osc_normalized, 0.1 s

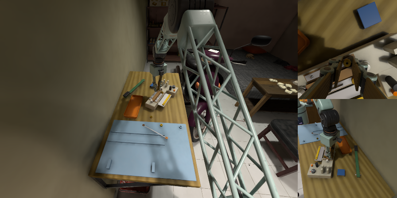R 937 216 94, 0 0 -100, 55 -83 0, 26. Camera 63 217 760, 73 6 -68, 9 -100 0

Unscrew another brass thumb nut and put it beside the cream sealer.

[0.000, 0.000, 0.000, 0.000, 0.000, -0.246, 0.70]
